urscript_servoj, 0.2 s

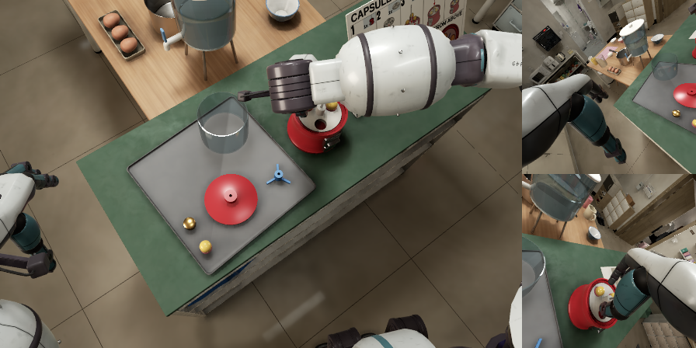R joints 147 0 -103 87 80 -101 99, 725 173 178, -7 -24 -97, 92 -38 2, 28, tips 21 24 153, 22 92 155, 9 53 91. L joints 30 76 56 102 82 -106 0, 492 696 327, 0 0 -100, -100 0 0, 119, tips 21 14 152, 30 -130 154, 6 -130 154. Torso joints 332. Camera 271 401 962, 34 -10 -93, -21 -98 3
servoj([2.5590, -0.0033, -1.8045, 1.5162, 1.3951, -1.7675, 1.7357]) # right
rq_move(195) # right
set_thumb([0.021, 0.024, 0.153]) # right
set_index([0.022, 0.092, 0.155]) # right
set_middle([0.009, 0.053, 0.091]) # right
servoj([0.5204, 1.3306, 0.9706, 1.7734, 1.4370, -1.8422, 0.0033]) # left
rq_move(0) # left
set_thumb([0.021, 0.014, 0.152]) # left
set_index([0.030, -0.130, 0.154]) # left
set_middle([0.006, -0.130, 0.154]) # left
set_torso([0.332])

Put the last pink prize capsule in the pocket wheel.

servoj([2.5752, -0.0131, -1.7801, 1.5773, 1.3711, -1.7092, 1.6693]) # right
rq_move(193) # right
set_index([0.021, 0.092, 0.155]) # right
set_middle([0.009, 0.054, 0.092]) # right
servoj([0.5212, 1.3325, 0.9709, 1.7730, 1.4382, -1.8423, 0.0041]) # left
set_torso([0.331])
